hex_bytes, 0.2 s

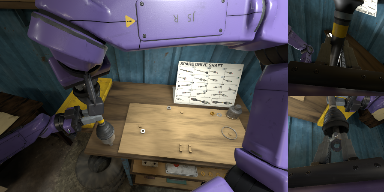R -156 216 269, -36 78 50, -81 1 -59, 26. L -184 424 319, 97 -1 25, -25 -1 97, 25. Base. Head -23 45. Camera 714, 0 71 71, 100 0 0

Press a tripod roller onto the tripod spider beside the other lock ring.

8687EB8E47FC7E07E2FFF800800800800800800D86800800800800800
